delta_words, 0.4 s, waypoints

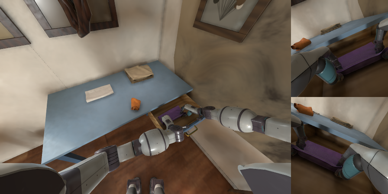R 366 842 490, -27 96 5, -48 -18 86, 4, tips 22 43 154, 30 68 156, 5 68 155. L 196 841 396, 9 96 25, 48 18 -86, 6, tips 19 -41 153, 30 -66 153, 6 -70 153. Base. Head 0 50. Camera 1544, 0 77 64, 100 0 0

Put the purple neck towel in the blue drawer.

R right 2 down 1 near 3 tipnear 1 tipright 1 close 4t501517495i500490496m501495498 L down 1 near 2 tipnear 1 close 6t503487497i500505499m500502500 B500500500 E500500
